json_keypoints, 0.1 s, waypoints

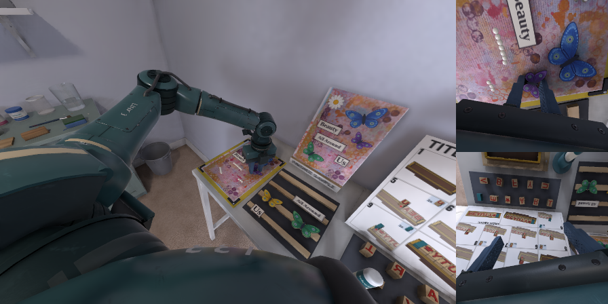R 397 -286 269, 0 0 -100, 0 100 0, 110. L 495 159 18, 1 1 -100, 74 -67 0, 27. Base. Camera 100 44 482, 62 39 -68, 53 -85 0
{"right": {"points": [397.4, -285.7, 388.9, 397.5, -350.7, 268.9, 397.5, -220.7, 268.9]}, "left": {"points": [494.1, 158.6, 138.1, 512.3, 143.5, 18.1, 477.3, 175.2, 18.1]}, "base": [0.0, 0.0, 0.000]}

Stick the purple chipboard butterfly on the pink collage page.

{"right": {"points": [397.9, -285.7, 388.6, 397.9, -350.7, 268.5, 397.9, -220.7, 268.6]}, "left": {"points": [493.9, 158.6, 137.7, 515.7, 140.1, 17.7, 473.2, 178.5, 17.7]}, "base": [-0.4, 0.2, 0.000]}
